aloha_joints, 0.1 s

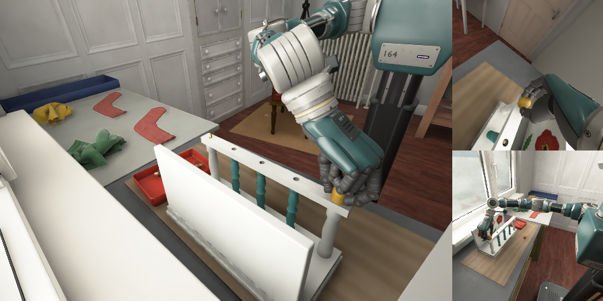R joints 82 16 -75 60 104 -73 -50, 624 63 206, -1 -1 -100, 0 100 -1, 19, tips 14 29 124, 24 63 125, 7 62 125, -10 40 59, -21 40 53. Torso joints 712. Base. Camera 952 133 484, -59 -59 -55, -68 73 -5
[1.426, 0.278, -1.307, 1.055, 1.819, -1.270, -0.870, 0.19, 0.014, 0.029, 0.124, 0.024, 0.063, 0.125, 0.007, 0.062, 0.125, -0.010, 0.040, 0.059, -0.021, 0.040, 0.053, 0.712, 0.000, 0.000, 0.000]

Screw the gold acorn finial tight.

[1.465, 0.392, -1.417, 1.314, 1.613, -1.034, -0.282, 0.04, 0.016, 0.049, 0.118, 0.022, 0.053, 0.122, 0.006, 0.054, 0.122, -0.010, 0.040, 0.058, -0.021, 0.041, 0.051, 0.711, 0.000, 0.000, 0.000]
